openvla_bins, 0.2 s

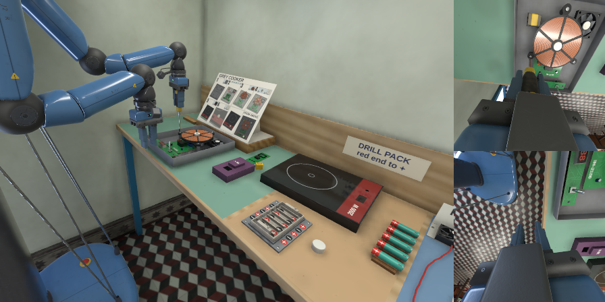R -275 -28 770, -7 90 43, 65 -29 70, 24. L -224 -220 1018, -7 90 43, 60 39 -70, 30. Base. Camera 1295, 7 -90 -43

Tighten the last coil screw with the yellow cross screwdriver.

128 128 128 128 128 128 65 129 128 128 134 48 90 1 128 128 128
